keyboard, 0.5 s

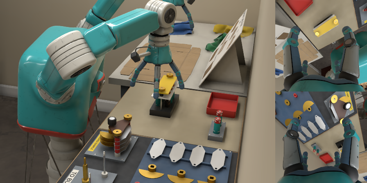R 65 490 1080, 0 100 0, 8 0 100, 126, tips 0 -72 123, 72 0 123, 0 72 123, -72 0 123. L 132 409 1435, 0 100 0, -8 0 -100, 126, tips 0 73 123, 73 0 123, 0 -73 123, -73 0 123. Base. Camera 1536, 1 43 90, 100 -1 0

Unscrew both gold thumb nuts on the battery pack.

R> d9 f22 w65 q1 x32 thumb 0 16 0 index -21 0 0 middle 0 -21 0 ring 21 0 0 L> d1 f45 w10 q9 x31 thumb 0 -16 0 index -21 0 0 middle 0 21 0 ring 21 0 0 B 1 0 0.0
